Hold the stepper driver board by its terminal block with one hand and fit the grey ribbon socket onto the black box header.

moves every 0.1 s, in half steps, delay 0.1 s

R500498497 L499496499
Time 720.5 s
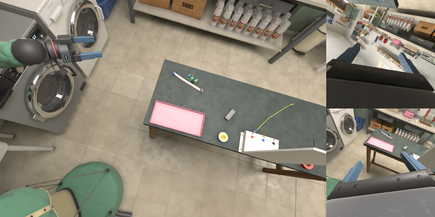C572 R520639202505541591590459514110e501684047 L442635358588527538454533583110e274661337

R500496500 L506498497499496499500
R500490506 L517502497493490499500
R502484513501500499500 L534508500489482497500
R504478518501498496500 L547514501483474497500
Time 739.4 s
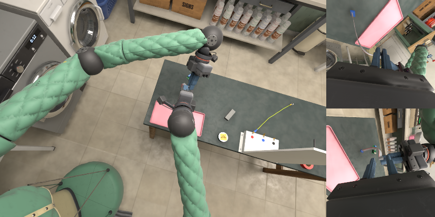C572 R531655322520558579511418557030e536671163 L539662327480579441536450421006e427649348

hold
R499496496
hold
hold
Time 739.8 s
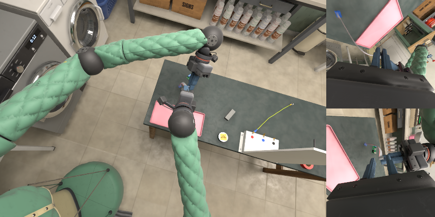C572 R532656322520558579511418557030e536671163 L539662327480579442536450421006e427649348

R500496497
hold
hold
hold
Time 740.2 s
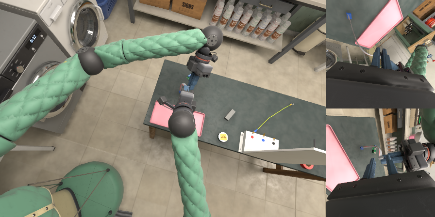C572 R532656322520558579512418557030e536671163 L539662327480579441536450421006e427649348

hold
hold
hold
hold
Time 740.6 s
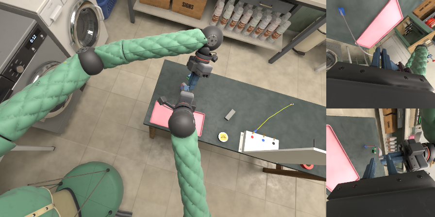C572 R532656322520558579511418557030e536671163 L539662327480579441536450421006e427649348

hold
hold
hold
hold
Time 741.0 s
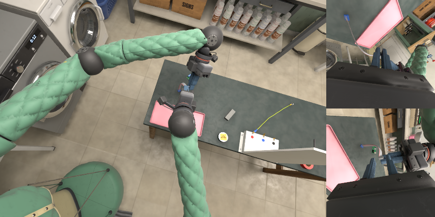C572 R532656322520558579511418557030e536671163 L539662327480579441536450421006e427649348

hold
hold
hold
hold
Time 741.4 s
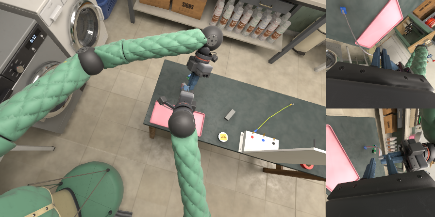C572 R532656322520558579511418557030e536671163 L539662327480579441536450421006e427649348

hold
hold
hold
R502508513499502501500
